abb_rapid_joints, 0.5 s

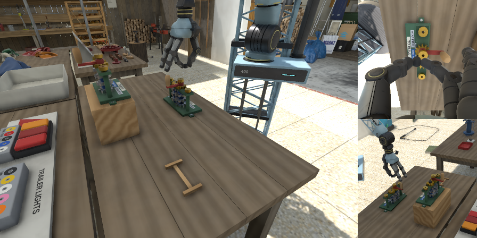R joints 26 5 -17 127 3 48 -1, 400 -307 228, 1 1 -100, 72 -70 0, 14, tips 0 -21 175, 30 99 175, 0 16 177, -30 99 175. Torso joints 450. Base. Camera 1179 -36 436, -79 -31 -52, -36 93 -2
MoveAbsJ [26.1,5.5,-17.1,127.1,2.8,47.7,-0.9], vmax, fine, tool0;
g_MoveTo 13.9;
Set_thumb [0.0,-20.7,175.1];
Set_index [30.3,99.2,175.0];
Set_middle [0.0,16.4,177.4];
Set_ring [-30.3,99.0,175.0];
Set_torso [450.3];
Set_base [0.0,0.0,0.0];

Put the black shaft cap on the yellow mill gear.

MoveAbsJ [30.6,11.7,-20.3,126.6,5.9,42.7,-1.9], vmax, fine, tool0;
g_MoveTo 0.2;
Set_thumb [0.0,-7.7,170.4];
Set_index [30.3,99.0,175.2];
Set_middle [0.0,-4.1,169.1];
Set_ring [-30.3,98.8,175.1];
